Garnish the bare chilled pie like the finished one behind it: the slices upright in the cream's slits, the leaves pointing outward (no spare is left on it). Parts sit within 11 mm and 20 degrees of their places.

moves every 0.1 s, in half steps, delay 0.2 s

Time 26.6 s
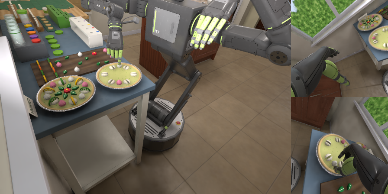C542 R477601425501600497513497401018t515523625i515570625m507543574r490541564l479539560e423557509 L553549377499600500569500573096t515512623i521394624m504394625r487393622l472396602e624550372

R467492571500438498500r500499501
R463502580500430498500
R462516582500424498500e510550563 Le500500500
R460530584500420498500e512564543
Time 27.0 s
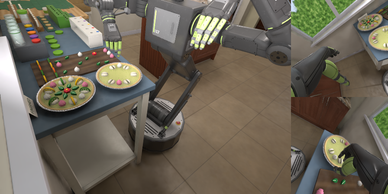C542 R472597435502600498545497411020t515523625i515571625m507543574r490540565l479539560e424557524 L553549377499600500569500573096t515512623i521394624m504394625r487393622l472396602e624550372

R465536572502430500500e509546527
R473532553502446500500
R485520532502468500500
R495506513
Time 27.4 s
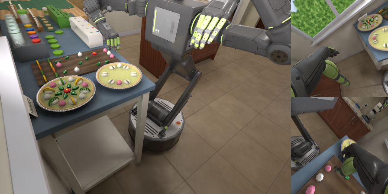C542 R464602452503600498585497447020t515523625i515571625m507543574r490540566l479539560e426567535 L553549377499600500569500573096t515512623i521394624m504394625r487393622l472396602e625549373

hold
R500500502500498500500
hold
hold
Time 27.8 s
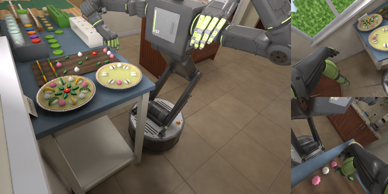C542 R462605456503600499592497460020t515523625i515571625m507543574r490540566l479539560e427569536 L553549377499600500569500573096t515512623i521394624m504394625r487393622l472396602e624550372

R496514500
R494530501
R496532502
R498526502t500506500i500496500
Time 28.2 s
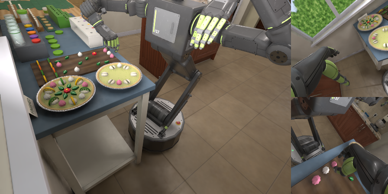C542 R461606456503600499592497461020t515523625i515571625m507543574r490540566l479539560e427569536 L553549377499600500569500573096t515512623i521394624m504394625r487393622l472396602e624549372

R500518502
R500510500
Rt500505500i500496500
Rt500504500i500496500
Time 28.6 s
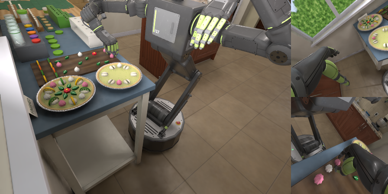C542 R461612456503600499592497461015t515526625i515569625m507543574r490540566l479539560e427571537 L553549377499600500569500573096t515512623i521394624m504394625r487393622l472396602e624550372

Rt500504500
Rt500501500i499500500
Rt500504499i500496499m500500499r500500499l500500499
R500492502m500500497r500500497l501500497
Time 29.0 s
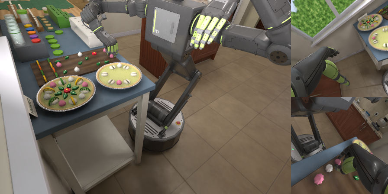C542 R461613456503600499592497461009t515530625i515566625m507543574r490540566l479539560e427571537 L553549377499600500569500573096t515512623i521394624m504394625r487393622l472396602e624550372

R500482502t500505499i501495499
R500468500m500500497r500500497
R500458500500502502500m500500497l500501498
R504466496500508500500r500501498
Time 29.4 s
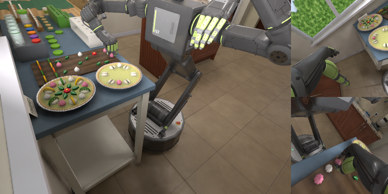C542 R461611456503600499592497461008t515531625i515566625m507543571r490540563l479539557e427571537 L553549377499600500569500573096t515512623i521394624m504394625r487393622l472396602e624550372

R509478491500518500500i500495499
R516476482500536500500m500501499r499501498l500500499
R524468474500550502500
R533468465500562502500t501505498l500500499e497480494
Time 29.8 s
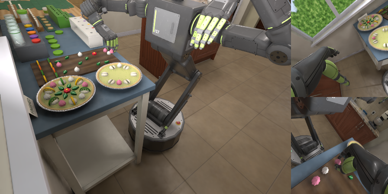C542 R462604455502600499589497454008t515531625i515565625m507543569r491541561l479540556e427569537 L553549377499600500569500573096t515512623i521394624m504394625r487393622l472396602e624550372

R540472456500572500500e494476482
R542482452500576500500t500507498i501494498m499500499
R543492450500574500500t500506499r500501499
R543500448500572502500i500497500m500500499l500501499
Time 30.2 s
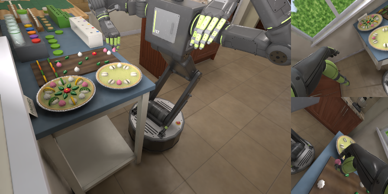C542 R468598447501600498560498420008t515532624i515565625m507544568r490541560l478540555e426565535 L553549377500600500569500573096t515512623i521394624m504394625r487393622l472396602e624550372

R543500442498574502500t500499502i500501502m500499507r500499506l501499505e492500378
R544496434496576500500t500500502e504492351
R546496435498580500500t500502501i500498501e520482331
R551498447498584502500t500505500i500495500m500501502r500500502e543476321
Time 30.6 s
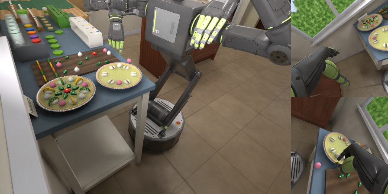C542 R478597435500600498510498401000t515537624i516560625m507544568r490541560l478540555e423563516 L553549377500600500569500573096t515512623i521394624m504394625r487393622l472396602e624549372

R552504457498580502500t500506500i500494500e563454337
R543514464498568502500t500505500i501494500e568430375
R528520473498554502500i501494500e562434414
R514514483498536500500t500503499i501496499e545450449
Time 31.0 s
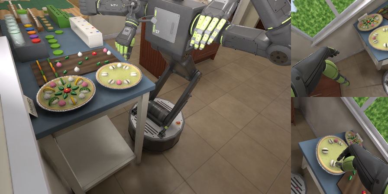C542 R489597423499600498453498412000t515540625i516557626m506544574r490540566l479539559e431556480 L553549377500600500569500573096t515512623i521394624m504394625r487393622l472396602e624550372

R507506491500520498500t500508497i501492497m500500498r500500498l500500498e530470473
R502502498500508500500t500506498i501494498m500500497r500500497l500500497e511486489
R500500502500502500500m500500497
Rm500500497r500500497l500501498
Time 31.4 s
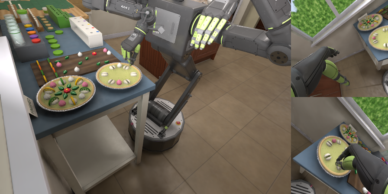C542 R493601418498600498430497429000t515542625i517554626m506544574r490540566l479539559e441545467 L554549377499600500569500573096t515512623i521394624m504394625r487393622l472396602e624549372

Rm500500497r500501498l500501498
R500490502t500504498i500496498m500500498e502486502
R500472502t500497499i499502499m500500501r500500501l501500501e505460508
R500452502t500491500i499507500m500500504r500500502l501499503e507446513
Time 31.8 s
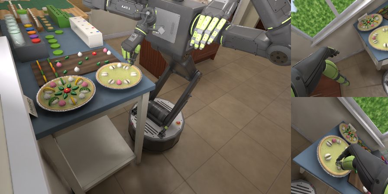C542 R493601418498600498429497430000t515542625i517553626m506544570r490540562l478540556e441545466 L553549377499600500569500573096t515512623i521394624m504394625r487393622l472396602e624549372

R500438502t500477500i499519501m500500502e512436519
R500446504i499520500m500500502r500500502l500499502e508438523
R500470504m500500502r500500502l500500502
Rr500500502
